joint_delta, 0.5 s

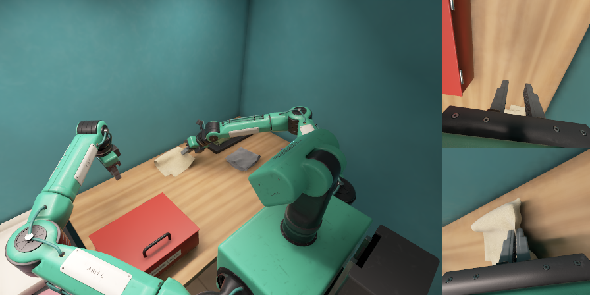R joints 97 45 -108 92 79 -35 64, 756 -198 48, 58 38 -72, -1 -88 -47, 3. L joints 98 29 -86 74 -80 93 -44, 704 155 163, 1 -14 -99, 100 1 1, 27. Torso joints 544. Base. Camera -63 374 841, 56 -56 -61, -69 -72 3

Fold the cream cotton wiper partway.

R480532498489552540431501 L501500500499501501500500 T498 B500500500
